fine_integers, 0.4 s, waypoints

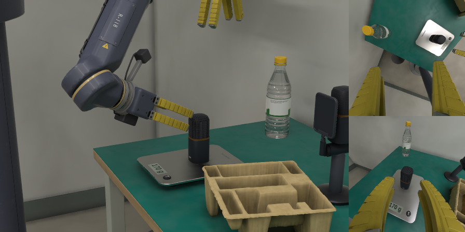R 565 -234 896, 56 69 -46, 78 -63 0, 60. L 646 6 1061, 0 0 -100, -39 -92 0, 110. Camera 748 -1362 1270, -15 94 -31, 99 16 -1
56530,-23357,89608,-21331,-10181,-12925,6040,64604,624,106103,-30779,6295,-6,11012

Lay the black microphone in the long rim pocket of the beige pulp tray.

61283,-17538,85371,-21406,-10085,-12958,5981,64602,632,106100,-30781,6293,-7,11020
